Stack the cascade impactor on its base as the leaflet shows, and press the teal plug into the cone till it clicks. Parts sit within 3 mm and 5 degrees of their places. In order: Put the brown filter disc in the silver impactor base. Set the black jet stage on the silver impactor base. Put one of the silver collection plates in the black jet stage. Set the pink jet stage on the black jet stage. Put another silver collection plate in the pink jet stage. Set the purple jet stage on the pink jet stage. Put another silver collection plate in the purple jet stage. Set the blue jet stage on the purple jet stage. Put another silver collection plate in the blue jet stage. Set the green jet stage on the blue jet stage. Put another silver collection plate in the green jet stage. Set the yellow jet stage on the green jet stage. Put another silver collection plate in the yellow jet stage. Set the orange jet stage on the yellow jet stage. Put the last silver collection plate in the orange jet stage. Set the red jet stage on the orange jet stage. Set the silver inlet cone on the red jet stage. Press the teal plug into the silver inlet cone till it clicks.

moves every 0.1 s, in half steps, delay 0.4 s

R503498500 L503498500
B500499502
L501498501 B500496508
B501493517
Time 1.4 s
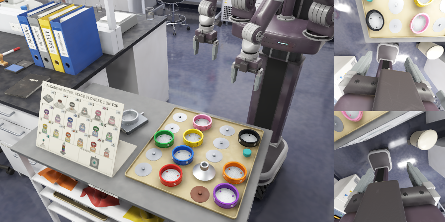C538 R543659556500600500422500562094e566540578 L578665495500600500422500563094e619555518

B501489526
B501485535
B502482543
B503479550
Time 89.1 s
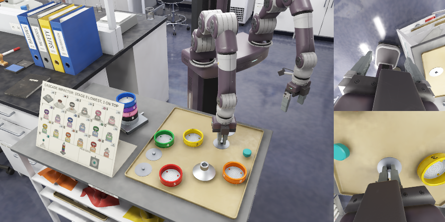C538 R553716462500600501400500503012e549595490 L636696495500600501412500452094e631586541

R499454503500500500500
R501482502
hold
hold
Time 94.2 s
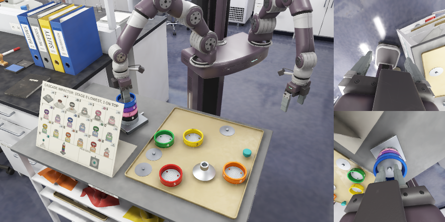C538 R447682504500600500453500588026e493580529 L636696495500600501412500452094e631586541

R581514434491478508530
R581522434489480509500
R582528436489480509500
R581530437491480508500
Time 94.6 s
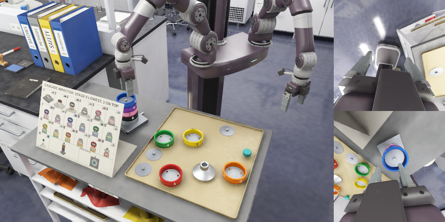C538 R451670500498600499450500587049e503572530 L636696495500600500412500452094e631586541

R576540440491480508500
R570552446491482508500
R559564455492484505500
R550574463493488504500
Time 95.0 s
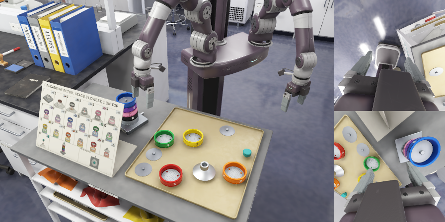C538 R468674486491599492438501578094e512570525 L636696495500600501412500452094e631586541

R537580476495492503500
R528582485496494500500
R517570494
R509552499497498499500
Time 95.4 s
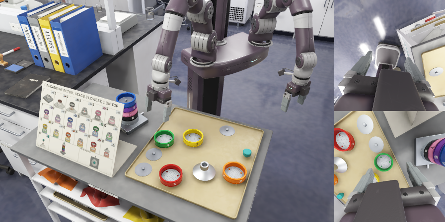C538 R484685472486598485427500568094e516574517 L636696495500600500412500452094e631586541

R504526502
hold
hold
hold
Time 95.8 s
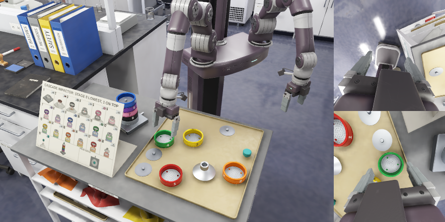C538 R490702468485597483424499565094e515585507 L636696495500600501412500452094e631586541

hold
hold
hold
R499498503
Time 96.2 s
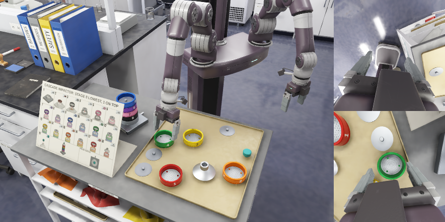C538 R490706468485597482424500565094e514588506 L636696495500600501412500452094e631586541

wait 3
R496510505
R492524505
R493534504
R498534504
R502520503
R502504503
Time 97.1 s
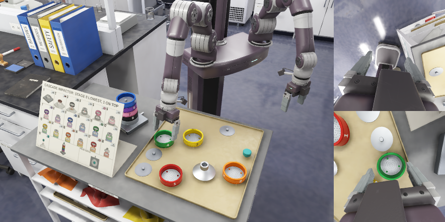C538 R490707468485597482424500565094e514589505 L636696495500600501412500452094e631586541

hold
hold
hold
R501498502500500500486
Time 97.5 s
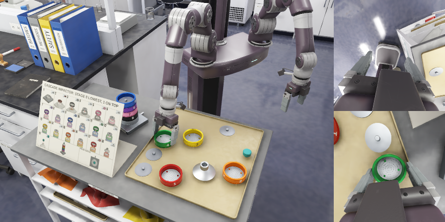C538 R489714469485597482424500565094e512595504 L636696495500600501412500452094e631586541

hold
hold
hold
R501488502
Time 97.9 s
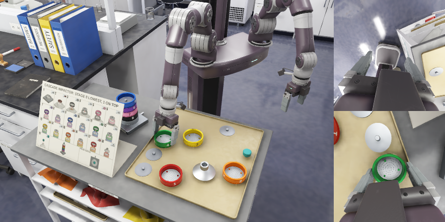C538 R489714469485597482424500565094e512595505 L636696495500600501412500452094e631586541

R501472502
R499450503
R499430503
R499438503
R501468502
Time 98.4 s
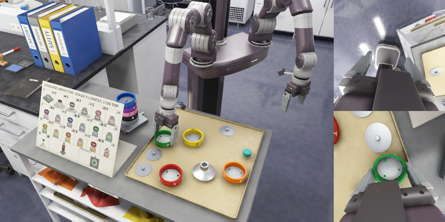C538 R489713469485597482424500565089e512594505 L636696495500600501412500452094e631586541

hold
hold
R499496503498500501500
hold
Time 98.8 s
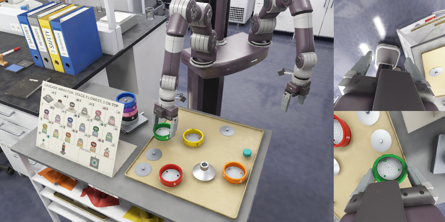C538 R489702469485597482424500565089e514584507 L636696495500600501412500452094e631586541

hold
R501494502
R501484502
R499464503
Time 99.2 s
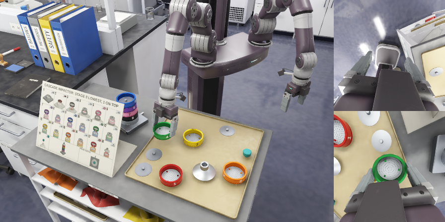C538 R489701468485597482424500565089e514584507 L636696495500600501412500452094e631586541

R494440509500502500500
R484418515500504500500
R471410525500508500500
R458416538501512502500
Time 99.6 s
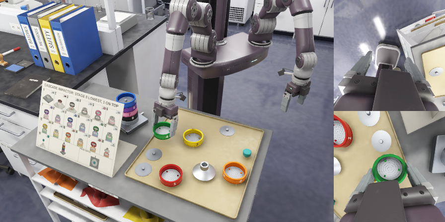C538 R489700468485597482424500565089e514583508 L636696495500600501412500452094e631586541

R446430549501514502500
R437444557500516500500
R428456562500520500500
R424468567501522502500
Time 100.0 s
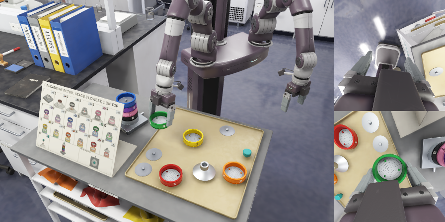C538 R485685471485597482426501567089e517574516 L636696495500600501412500452094e631586541

R425474569501520502500
R425476569501520502500
R425480569501520502500
R427486568501520502500
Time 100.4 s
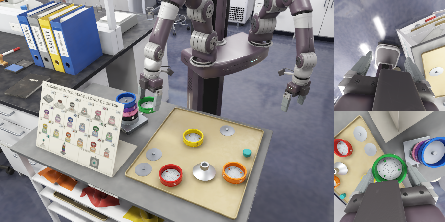C538 R473674482483597484434501575089e515568527 L636696495500600501412500452094e631586541

R440496555499518503500
R461510536501512502500
R482512521501506502500
R494504509
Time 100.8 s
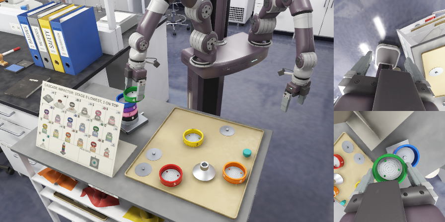C538 R458670495481597486444501583089e510568533 L636696495500600501412500452094e631586541

hold
R502496503
hold
hold
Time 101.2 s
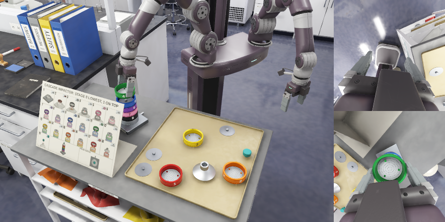C538 R447671504479597489453500588089e505570535 L636696495500600500412500452094e631586541

hold
R501510502
R500526500
R500528500
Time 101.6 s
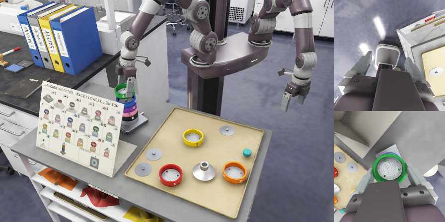C538 R447671505479597489453500588089e505570535 L636696495500600501412500452094e631586541

R501520502
hold
R502500503500500500514
R502500503
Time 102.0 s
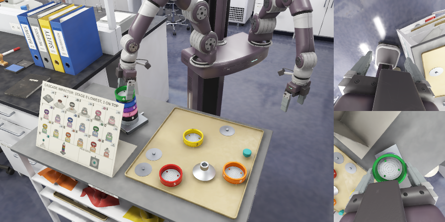C538 R447676504479597489453500588089e503571534 L636696495500600500412500452094e631586541

hold
hold
hold
hold
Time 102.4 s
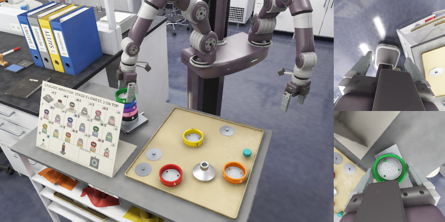C538 R447678504479597489453500588094e502572533 L636696495500600500412500452094e631586541

R501498502500500500486
hold
hold
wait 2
R502496503
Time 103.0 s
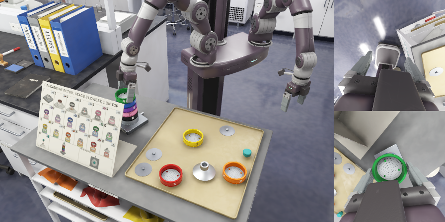C538 R447678504479597489453500588092e502573533 L636696495500600500412500452094e631586541

R505496504
R506496506
R508496505
R509496506
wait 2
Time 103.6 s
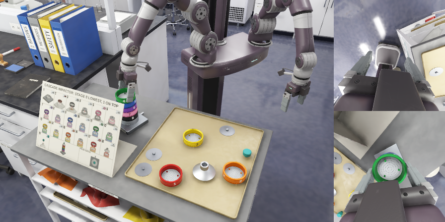C538 R447678505479597489453500588089e502572533 L636696495500600501412500452094e631587541

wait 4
R506496506
R509496506
R509496506
R509496506
hold
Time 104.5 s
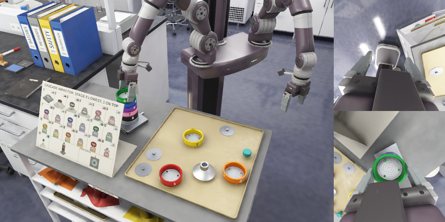C538 R448678505478597489453500588089e503572534 L636696495500600501412500452094e631586541

hold
hold
hold
hold
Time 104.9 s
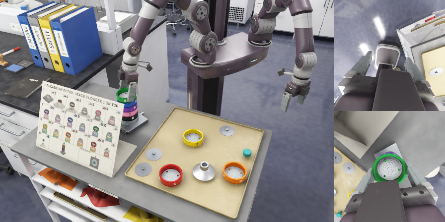C538 R448678505478597489453500588089e503572534 L636696495500600501412500452094e631586541

R505498504
R501498502
R498496501
R497496499
R497496499
R497498499
hold
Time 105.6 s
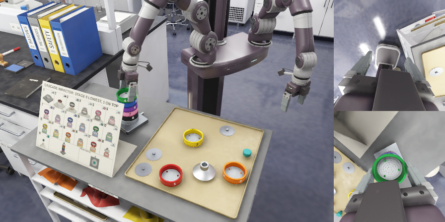C538 R448678505479597489453500588089e503572534 L636696495500600500412500452094e631586541

R498498501498500501514
hold
R501498502500500500500
hold
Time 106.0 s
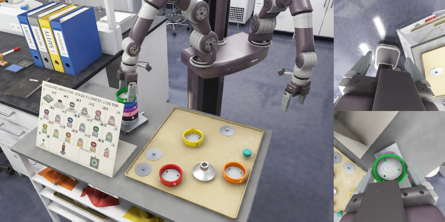C538 R448678505479597489453500588089e502572534 L636696495500600500412500452094e631586541

hold
hold
hold
R501474502
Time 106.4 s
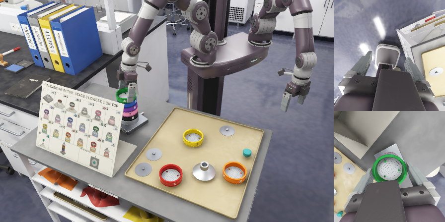C538 R447678505479597489453500588094e502572534 L636696495500600501412500452094e631586541

R501448502
R506422498500502500500
R515412490500504500460
R541444467502508499460
R566490446501514497460
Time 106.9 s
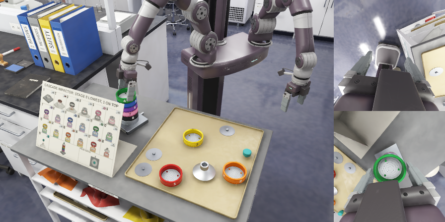C538 R447674505479597489453500588094e503572534 L636696495500600501412500452094e631587541

R575526436500518496472
R572544435500518496500
R567554434500516496500
R559558429500516496500
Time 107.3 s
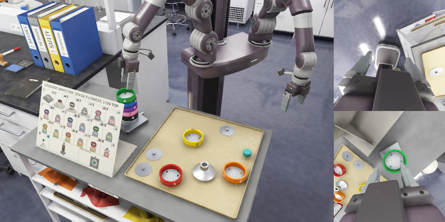C538 R452661501478597490456500590058e512566537 L636696496500600500412500452094e631586541

R548558422500518496500
R539558416500518496500
R528558413498516497500
R521560413499516498500
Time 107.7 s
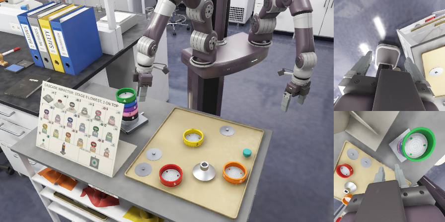C538 R468671485480598494470500595030e515568528 L636696495500600500412500452094e631586541

R515564419499514498500
R510570427498512497500
R508578442496510498500
R508582460497508499500
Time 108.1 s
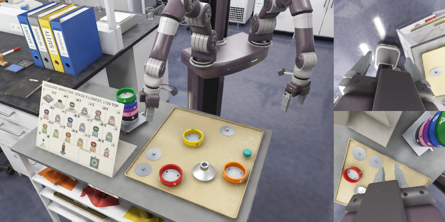C538 R475683467481598497483499598030e513577512 L636696495500600500412500452094e631586541

R505570478
R505550492
R503526501
R501508502
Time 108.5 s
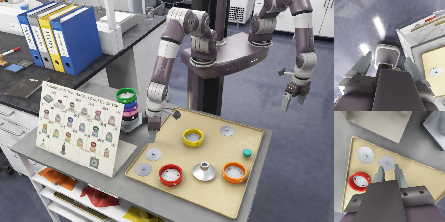C538 R477699452483599499491499600030e510592498 L636696495500600500412500452094e631586541

hold
hold
hold
R501514502
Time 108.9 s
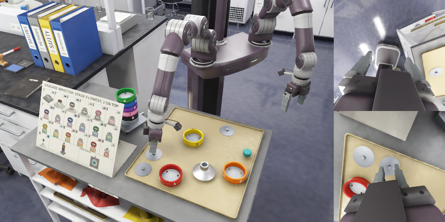C538 R477708450483599499493499600030e509601493 L636696495500600500412500452094e631586541

R501528502
R501532502
R501526502
R501514502
hold
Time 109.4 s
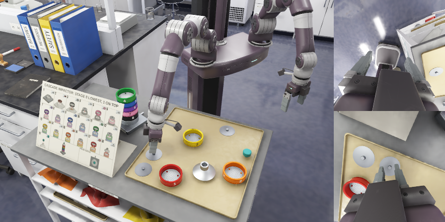C538 R477709450483599499492500600030e509602492 L636696495500600501412500452094e631586541

R502498503
R502498503500502500476
hold
R501498502500500500500
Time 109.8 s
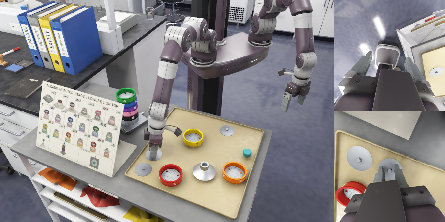C538 R477715450483599499492500600030e508606491 L636696495500600501412500452094e631586541

hold
R501494502
R499480503
R499460503
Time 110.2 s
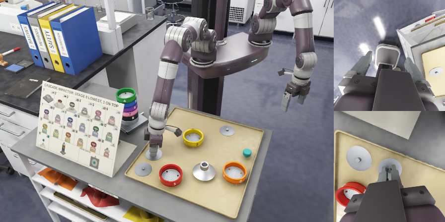C538 R477716450483599499493500600012e508607490 L636696495500600501412500452094e631586541

R499442503
R501434502
R501454502
R501480502
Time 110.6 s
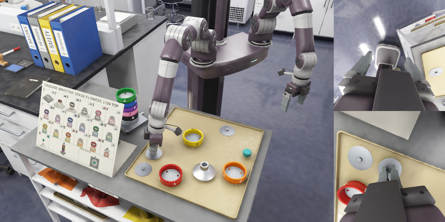C538 R477713450483599499493500600012e508605491 L636696495500600501412500452094e631586541

hold
hold
R499476503
R500450507
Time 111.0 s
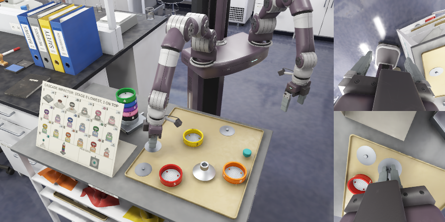C538 R477703450483599499493500600012e510598494 L636696495500600501412500452094e631586541

R498426523500496500500
R496416538500494500500
R494418558500490500500
R491430575502488499500
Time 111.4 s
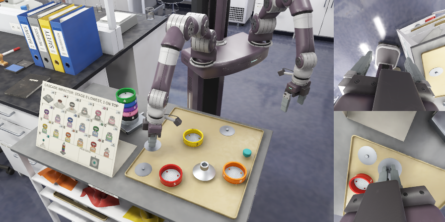C538 R477700450483599499493500600012e510597495 L636696495500600501412500452094e631586541

R488444589502486499500
R485454595502484499500
R476458596502482499500e500452564 Le500502500
R466458592503482501500
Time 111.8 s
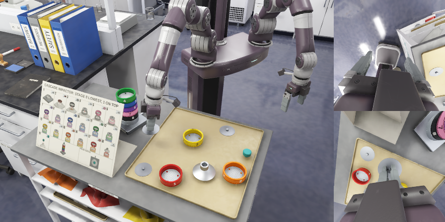C538 R476684459483598497487501599012e512584504 L636696495500600501412500452094e631586541

R455460586503482501500
R444462580503482501500
R436462574503482501500
R428466569501484502500
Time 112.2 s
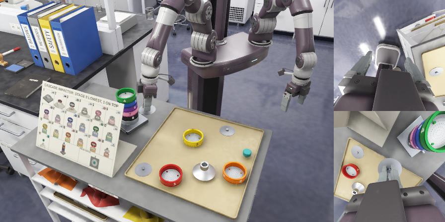C538 R472674478484599495475501597012e514572519 L636696495500600501412500452094e631587541

R428478565500484500500
R433496559502486499500
R455516541501490502500
R478526521
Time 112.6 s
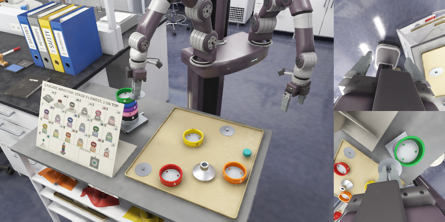C538 R461667492484599493463500593012e512567530 L636696495500600501412500452094e631587541

R494520509501498502500
hold
hold
hold
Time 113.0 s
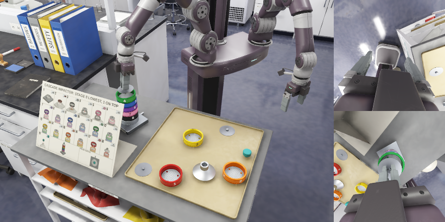C538 R448667504485599492454501589012e505569535 L636696495500600500412500452094e631587541

hold
R503514501
R506528501
R504534502
R501530502
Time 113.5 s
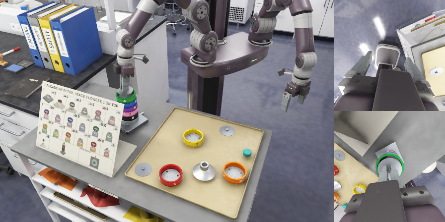C538 R447669504485599492453500588012e504570534 L636696495500600500412500452094e631587541

R501516502
R502504503500500500514
hold
hold
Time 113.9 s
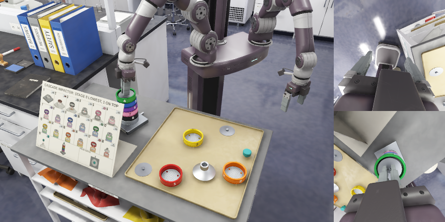C538 R448674504485599492453500588012e502572533 L636696495500600501412500452094e631587541

hold
hold
hold
R501472502
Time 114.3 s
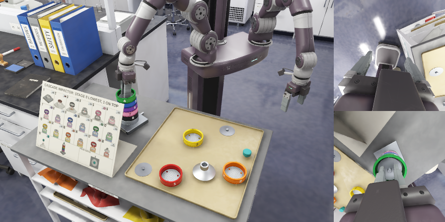C538 R448677504485599492453500588026e501573533 L636696495500600500412500452094e631587541

R506448501498498501500
R533438496498492501500
R566448491498486501540
R590480488498480501540
R602514485500476500540
R607536482499474498530
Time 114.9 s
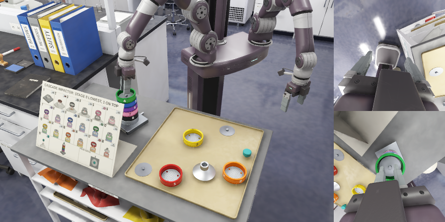C538 R449670504484598491452500588026e503570534 L636696495500600501412500452094e631587541

R606542480497474499500
R603544475497474499500
R601544469497474499500
R597546459497474499500
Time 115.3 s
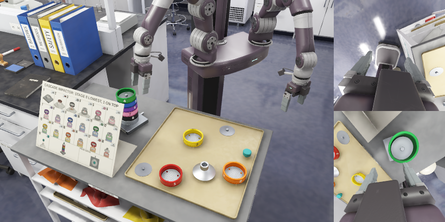C538 R468668501484598489439499580089e516564537 L636696495500600501412500452094e631587541

R595546452497474499500
R592546447497474499500
R589546439494474499500
R587546435494474499500
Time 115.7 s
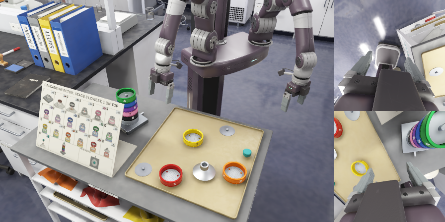C538 R489678494486598485426500567094e522565534 L636696495500600500412500452094e631587541

R584550435496476498500
R577558442497478499500
R565564454497480499500
R544560472496486498500
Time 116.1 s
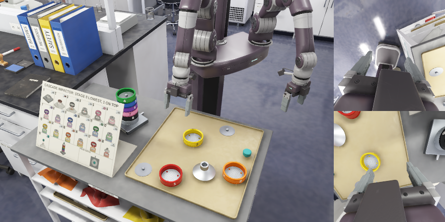C538 R504687483488598482416499554094e526570523 L636696495500600500412500452094e631587541

R523548488
R509528499
hold
R502500503
